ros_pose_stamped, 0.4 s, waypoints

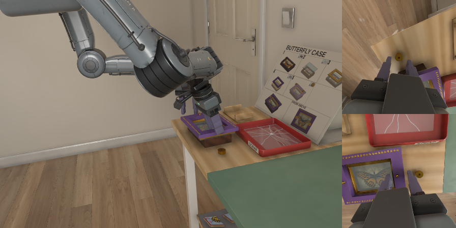R 447 -13 65, 29 1 -96, 6 -100 1, 45. L 432 223 51, 0 0 -100, 81 -58 1, 42. Base. Camera 90 -893 474, 21 91 -35, 96 -26 -9
right_pose: {position: {x: 0.4469, y: -0.0126, z: 0.0652}, orientation: {x: 0.988, y: 0.033, z: 0.149, w: 0.002}}
right_gripper: {position: 0.0451}
left_pose: {position: {x: 0.4323, y: 0.2227, z: 0.0509}, orientation: {x: 0.889, y: 0.458, z: 0.002, w: 0.002}}
left_gripper: {position: 0.0421}
base: {forward: 0.0000, left: 0.0000, turn_left: 0.000}

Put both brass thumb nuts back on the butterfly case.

right_pose: {position: {x: 0.4457, y: -0.0277, z: 0.0889}, orientation: {x: 0.981, y: 0.163, z: 0.102, w: 0.015}}
right_gripper: {position: 0.0421}
left_pose: {position: {x: 0.4326, y: 0.2228, z: 0.0510}, orientation: {x: 0.889, y: 0.458, z: 0.002, w: 0.002}}
